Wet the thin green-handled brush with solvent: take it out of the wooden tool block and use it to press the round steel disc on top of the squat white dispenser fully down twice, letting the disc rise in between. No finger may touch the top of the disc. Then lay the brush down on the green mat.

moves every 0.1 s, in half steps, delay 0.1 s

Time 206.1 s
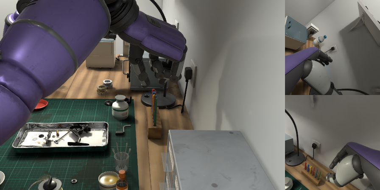C525 R512584453500595532598493521006t526557718i529607720m509571612r483570616l463569604e424565322 L472560564593501462465463414168t526518716i537318718m507317719r478316713l451319680e333653569

R498504510492498498500
R499510518486496495500
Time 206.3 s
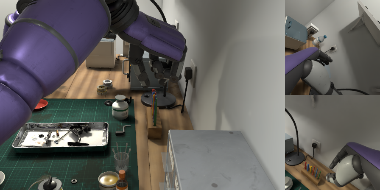C525 R512585454501596528597493522006t526557718i529607720m509571612r483570616l463569604e425564323 L472560564593501462465463414168t526518716i537318718m507317719r478316713l451319680e333653569

R499516526480496493500
R499522532474496491500
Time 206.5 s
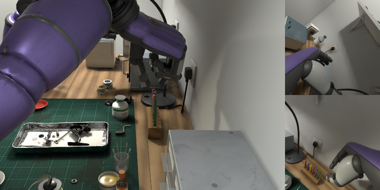C525 R513588456502598520597493525006t526557718i529607720m509571612r483570616l463569604e426562328 L472560564593501462465463414168t526518716i537318718m507317719r478316713l451319680e333653569

R498526534470496489500
R498526536469494489500
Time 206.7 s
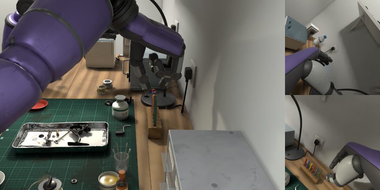C525 R513590459505599511596493527006t526557718i529607720m509571612r483570616l463569604e427558335 L472560564593501462465463414168t526518716i537318718m507317719r478316713l451319680e333652569

R498528536469494489500
R498526536470494489500
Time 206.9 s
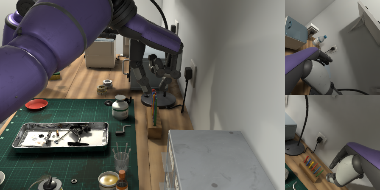C525 R513594462507600499595493530006t526557718i529607720m509571612r483570616l463569604e427555343 L472560564593501462465463414168t526518716i537318718m507317719r478316713l451319680e333652569

R496526534472494489500
R497522528475494487500e495482564
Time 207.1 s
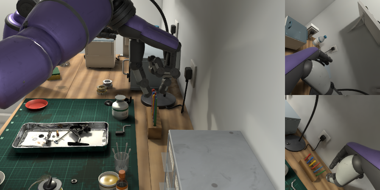C525 R514597465511599488594494533006t526557718i529607720m509571612r483570616l463569604e427552351 L472560564593501462465463414168t526518716i537318718m507317719r478316713l451319680e333652569

R495520522478496489500e494474550
R495512516486496491500e496476538
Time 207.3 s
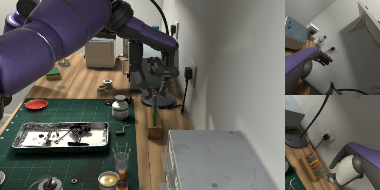C525 R514600467515596477593494536006t526557718i529607720m509571612r483570616l463569604e426548356 L472560564593501462465463414168t526518716i537318718m507317719r478316713l451319680e333652569

R496506508492498494500e497486524
R496502502498498498500
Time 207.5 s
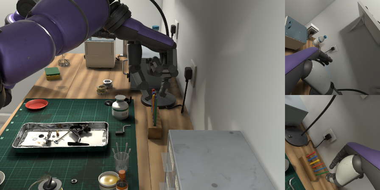C525 R514601468517595475593493536006t526557718i529607720m509571612r483570616l463569604e426545359 L472560564593501462465463414168t526518716i537318718m507317719r478316713l451319680e333653569

hold
hold
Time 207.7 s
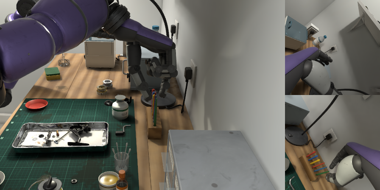C525 R514601468517595475593493537006t526557718i529607720m509571612r483570616l463569604e426545358 L472560564593501462465463414168t526518716i537318718m507317719r478316713l451319680e333653570

hold
R496502500e499502512
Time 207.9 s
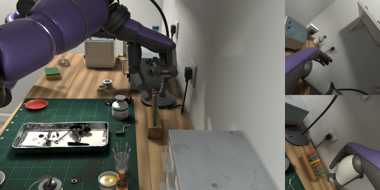C525 R514601468517596476593493537006t526557718i529607720m509571612r483570616l463569604e426545358 L472560564593501462465463414168t526518716i537318718m507317719r478316713l451319680e333653570

R498510500e499496512
R498520498e500496508
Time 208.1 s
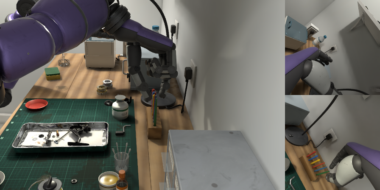C525 R514602468517595475593493537006t526557718i529607720m509571612r483570616l463569604e426543358 L472560564593501462465463414168t526518716i537318718m507317719r478316713l451319680e333653570

R496530498e500510508
R496536498e500526508
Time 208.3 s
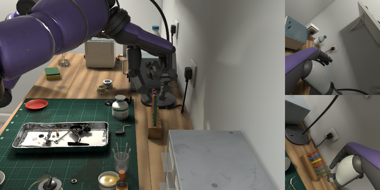C525 R514606467517595475593493537006t526557718i529607720m509571612r483570616l463569604e426543357 L472560564592501462465463414168t526518716i537318718m507317719r478316713l451319680e333653570

R496540498e500532510
R496536500
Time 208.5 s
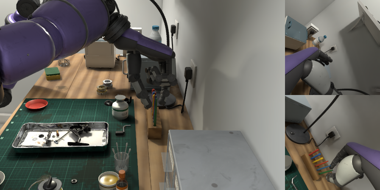C525 R514610467517596475593493537006t526557718i529607720m509571612r483570616l463569604e426545357 L472560564593501462465463414168t526518716i537318718m507317719r478316713l451319680e333653570

R496526500
R496512500
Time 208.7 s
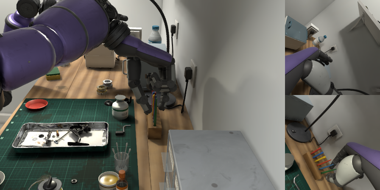C525 R514614467517596476593493537006t526557718i529607720m509571612r483570616l463569604e426547356 L472560564593501462465463414168t526518716i537318718m507317719r478316713l451319680e333653570

R496506500
hold
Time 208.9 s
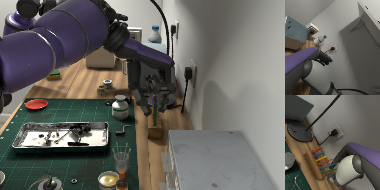C525 R514614467517596476593493537006t526557718i529607720m509571612r483570616l463569604e426548356 L472560564593501462465463414168t526518716i537318718m507317719r478316713l451319680e333653570

R498500500
hold
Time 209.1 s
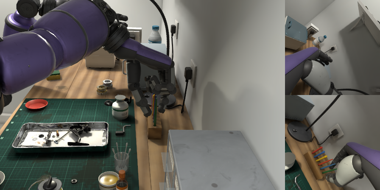C525 R514615467517596476593493537006t526557718i529607720m509571612r483570616l463569604e426548356 L472560564593501462465463414168t526518716i537318718m507317719r478316713l451319680e333653570

hold
Rt500506499i499496500m502505518
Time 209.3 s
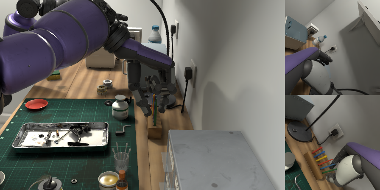C525 R514615467517596476593493537006t526557718i529607720m509571612r483570616l463569604e426548356 L472560564593501462465463414168t526518716i537318718m507317719r478316713l451319680e333653570

Rt500507499
Ri499495500m501505514
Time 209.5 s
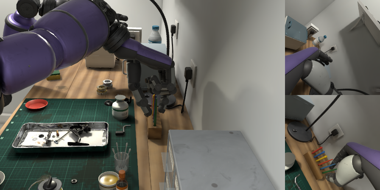C525 R514615467517596476593493537002t526561718i528604720m511574626r483570616l463569604e426548356 L472560564593501462465463414168t526518716i537318718m507317719r478316713l451319680e333653570

Rt500504500i500495500
Rt500503500i500495500
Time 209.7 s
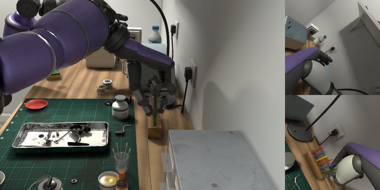C525 R514615467517596476593493537000t526564717i528601720m511576630r483570616l463569604e426548356 L472560564593501462465463414168t526518716i537318718m507317719r478316713l451319680e333653570

Rt500503500i501494500
Rt500504500i501494500
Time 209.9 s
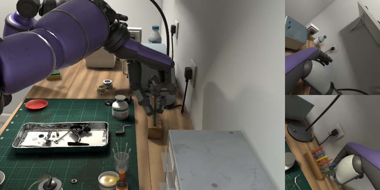C525 R514615467517596476593493537000t526566717i528598720m511576630r483570616l463569604e426548356 L472560564593501462465463414168t526518716i537318718m507317719r478316713l451319680e333653570

Ri501494500
Rt501503499i501495498m500500499r500500499l500500499
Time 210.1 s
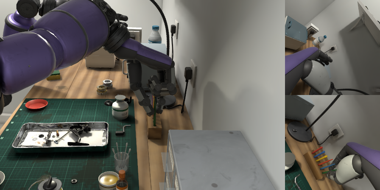C525 R514614467517596476593493537000t526566718i528596721m511576630r483570616l463569604e426548356 L472560564593501462465463414168t526518716i537318718m507317719r478316713l451319680e333653570

Rt501512495i502486494m500500495r500501495l500500496
Rt502522492i503479491m500499494r500500495l501501495
